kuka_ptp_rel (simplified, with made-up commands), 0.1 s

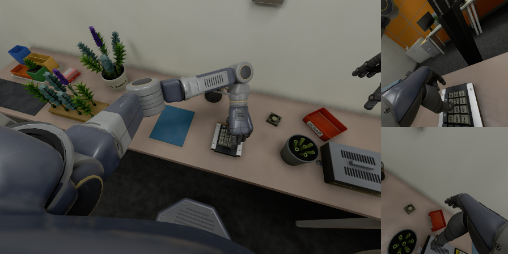R joints 59 81 -51 98 65 -96 25, 517 -314 1164, 0 0 -100, 100 0 0, 96, tips 15 -12 123, 21 106 124, 4 106 125, -13 107 122, -28 104 102. L joints 0 67 -75 50 107 -102 -108, 404 -43 921, -15 -6 -99, 92 36 -16, 32, tips 13 -12 126, 15 -75 126, 6 -43 74, -10 -40 66, -22 -39 59. Torso joints 622. Base. Head 17 59. Camera 99 19 1467, 49 16 -86, 30 -95 0

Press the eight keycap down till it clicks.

L: PTP_REL {A1 -1.22, A2 0.51, A3 0.30, A4 -3.14, A5 -0.23, A6 -0.56, A7 -1.88}
L: GRIP(27.4)
